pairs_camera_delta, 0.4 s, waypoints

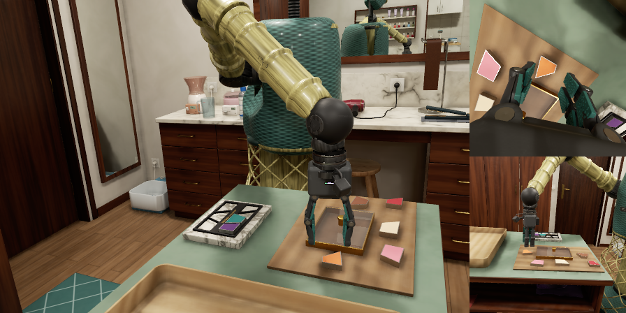R 192 155 787, 7 96 28, -98 0 22, 56. Base. Camera 464, -7 -95 -29

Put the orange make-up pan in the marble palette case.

position x=+7 y=+5 z=-2 rotation rx=+0.3 ry=-0.2 rz=+0.4 | base forward=+0 left=+0 turn_left=+0.0
